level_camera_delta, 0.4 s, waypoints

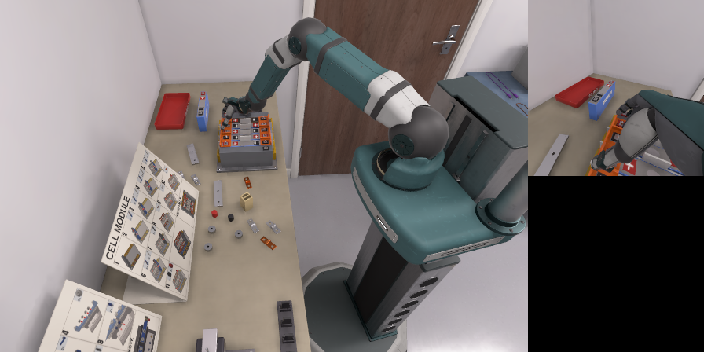R -172 799 1042, -57 82 -3, -5 0 100, 57, tips 15 -3 124, 15 96 125, 6 43 74. Base. Camera 936, -1 74 67, 100 1 0

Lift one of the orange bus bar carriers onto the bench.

R502537500500500500499t500500500i500500500m499500500 B500500500
